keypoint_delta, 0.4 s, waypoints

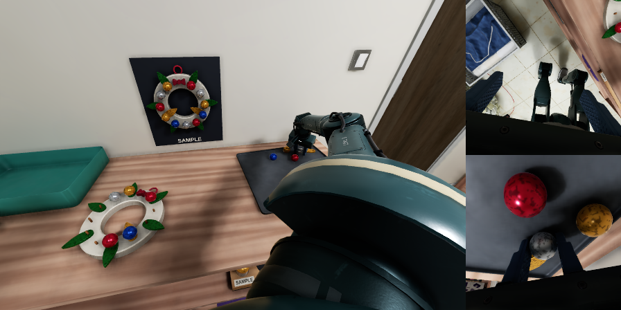R 347 482 720, 23 93 29, -78 0 63, 35. L -387 158 -33, 0 100 0, 64 0 77, 110. Base. Head -50 35. Camera 504, 0 57 82, 100 0 0

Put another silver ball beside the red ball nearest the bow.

R495449495492500508503500496
